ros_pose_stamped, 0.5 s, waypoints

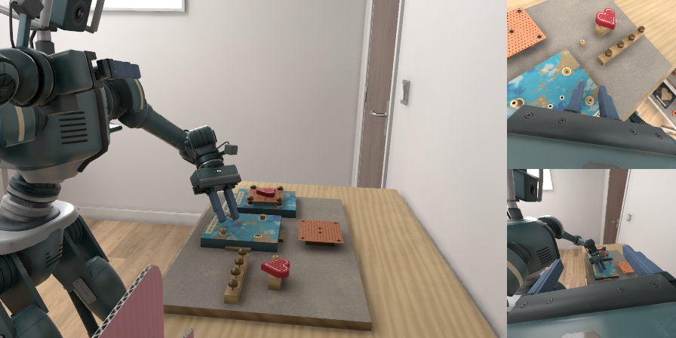R 321 -257 417, 3 100 -7, 97 -1 24, 110. L 420 87 91, 47 -43 -77, -67 -74 1, 26. Base. Camera 707 -846 458, -23 94 -25, 97 24 2
right_pose: {position: {x: 0.3214, y: -0.2574, z: 0.4167}, orientation: {x: -0.457, y: -0.572, z: -0.543, w: 0.412}}
right_gripper: {position: 0.1100}
left_pose: {position: {x: 0.4199, y: 0.0874, z: 0.0907}, orientation: {x: 0.878, y: -0.336, z: 0.318, w: 0.124}}
left_gripper: {position: 0.0258}
base: {forward: 0.0000, left: 0.0000, turn_left: 0.000}

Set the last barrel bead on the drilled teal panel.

right_pose: {position: {x: 0.3219, y: -0.2577, z: 0.4164}, orientation: {x: -0.457, y: -0.572, z: -0.543, w: 0.412}}
left_pose: {position: {x: 0.5186, y: 0.0440, z: 0.0860}, orientation: {x: 0.919, y: -0.250, z: 0.293, w: 0.084}}
